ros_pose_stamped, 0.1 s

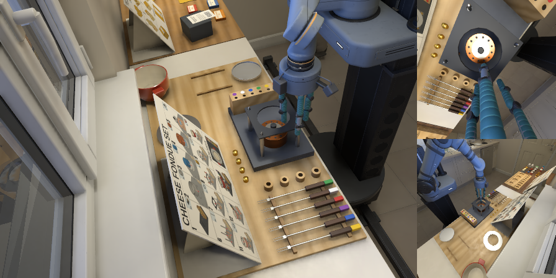R 370 278 937, 0 0 -100, -26 -97 0, 55. Base. Camera 694 929 1662, -7 -68 -73, -96 24 -13
pose: {position: {x: 0.3700, y: 0.2777, z: 0.9371}, orientation: {x: 0.991, y: -0.132, z: 0.001, w: 0.001}}
gripper: {position: 0.0550}
base: {forward: 0.0000, left: 0.0000, turn_left: 0.000}

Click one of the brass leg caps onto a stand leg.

pose: {position: {x: 0.3700, y: 0.2777, z: 0.9511}, orientation: {x: 0.991, y: -0.132, z: 0.001, w: 0.002}}
